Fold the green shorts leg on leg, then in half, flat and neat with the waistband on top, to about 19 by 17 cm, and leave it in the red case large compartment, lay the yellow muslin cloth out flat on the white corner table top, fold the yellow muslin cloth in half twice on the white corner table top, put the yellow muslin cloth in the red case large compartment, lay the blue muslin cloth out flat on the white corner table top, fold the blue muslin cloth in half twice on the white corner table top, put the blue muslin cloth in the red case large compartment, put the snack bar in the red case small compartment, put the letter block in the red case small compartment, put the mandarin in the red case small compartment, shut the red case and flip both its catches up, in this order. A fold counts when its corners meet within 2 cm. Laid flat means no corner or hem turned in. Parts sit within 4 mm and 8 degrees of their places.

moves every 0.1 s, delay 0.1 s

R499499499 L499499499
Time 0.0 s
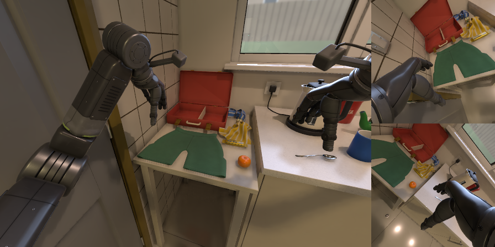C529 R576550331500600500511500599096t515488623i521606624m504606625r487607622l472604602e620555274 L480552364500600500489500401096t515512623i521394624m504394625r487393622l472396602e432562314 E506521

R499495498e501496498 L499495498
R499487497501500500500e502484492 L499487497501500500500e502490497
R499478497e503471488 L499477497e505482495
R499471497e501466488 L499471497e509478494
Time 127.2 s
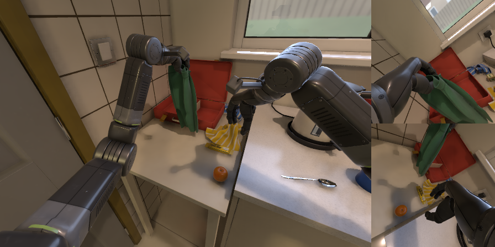C535 R538569345500600500475500597046t515517624i524577625m506578625r490540566l479539560e594562277 L496542401523584549464554424002t516458622i524441625m506442624r490457556l478458551e449578323 E521529

hold
hold
hold
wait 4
B495501500
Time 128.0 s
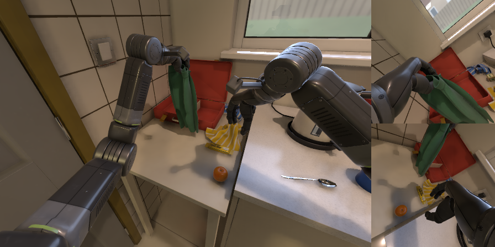C535 R538569345500600500475500597046t515517624i524577625m506578625r490540566l479539560e594562277 L496542401523584549464554424002t516458622i524441625m506442624r490457556l478458551e449578323 E521529

B483502500
B469504499
B457506499
B448507499
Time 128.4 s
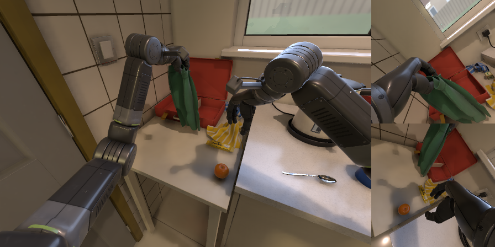C535 R535571341500600500476500597046t515517624i524577625m506578625r490540566l479539560e588563268 L493544397523584549463554424002t516458622i524441625m506442624r490457556l478458551e443579316 E521529

B441507499
B438508499
B441508499
B445507499
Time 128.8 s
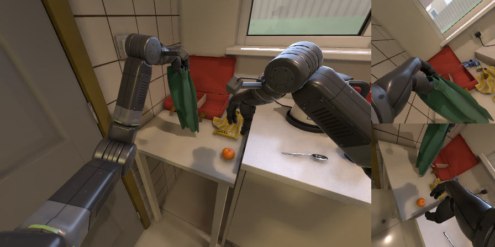C535 R535569337500600500476500597046t515517624i524577625m506578625r490540566l479539560e589563267 L493542393524584549463555425002t516458622i524441625m506442624r490457556l478458551e445578316 E521529

B453506499
B464505499
B477503499
B490501500
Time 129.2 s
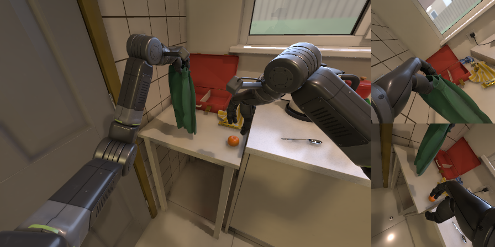C534 R538568345500600500477500597046t515517624i524577625m506578625r490540566l479539560e592561275 L498540401524584549463555425002t516458622i524441625m506442624r490457556l478458551e449577324 E521529

hold
hold
hold
L499496496
